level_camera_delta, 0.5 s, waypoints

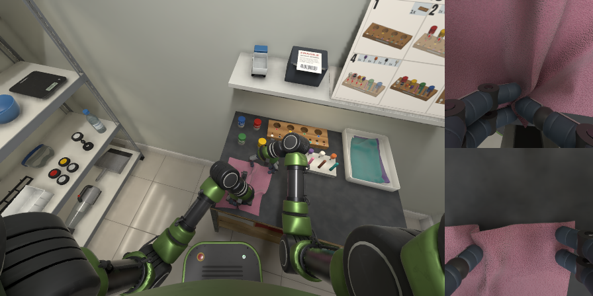R 178 762 383, -5 100 1, 96 5 -27, 66, tips 0 -42 146, 12 41 146, -12 41 146. L 63 755 222, -5 100 2, 95 5 -30, 0, tips 0 5 141, 12 -7 144, -12 -7 144. Base. Head 0 57. Camera 787, 0 84 54, 100 0 0

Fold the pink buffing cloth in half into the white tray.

R501508497500500500501t500500500i500500500m500501500 L500500500t500484491i500513494m500513494 B500500500
